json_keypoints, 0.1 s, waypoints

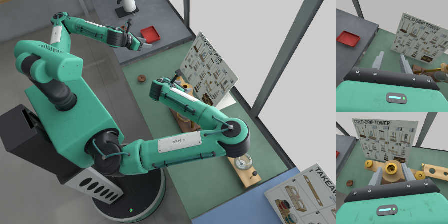R 523 -80 327, 73 12 -67, 16 -99 -1, 56. L 546 265 349, 77 -2 -64, -2 -100 1, 46. Base. Camera 122 -582 1215, 25 43 -87, 79 -61 -8
{"right": {"points": [435.0, -94.7, 407.5, 517.1, -42.5, 327.6, 529.2, -117.8, 327.2]}, "left": {"points": [454.1, 267.5, 426.2, 545.6, 232.0, 349.7, 547.0, 297.8, 349.2]}, "base": [0.0, 0.0, 0.000]}

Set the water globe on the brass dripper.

{"right": {"points": [436.2, -148.3, 444.5, 518.1, -96.9, 363.9, 530.0, -172.3, 363.9]}, "left": {"points": [454.2, 267.6, 426.9, 545.1, 231.8, 349.7, 547.0, 297.6, 349.6]}, "base": [0.4, -0.5, 0.001]}
